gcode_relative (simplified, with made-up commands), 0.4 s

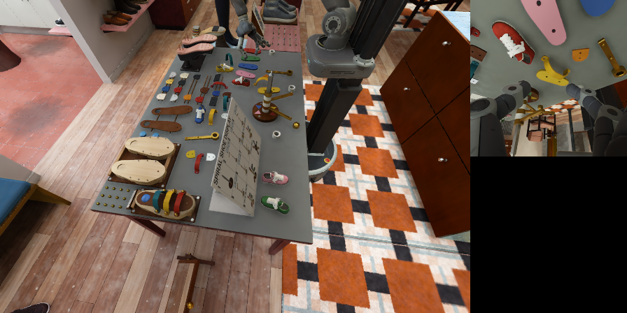R 490 -163 173, -29 38 -88, -80 -60 1, 56, tips 0 -41 175, 30 125 157, 0 39 178, -30 125 157. Base. Camera 481 1066 858, 6 -54 -84, -100 -8 -1

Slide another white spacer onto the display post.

G91 G1 X-22.8 Y-103.7 Z-16.8 A0.4 B0.2 C4.0 S56.2
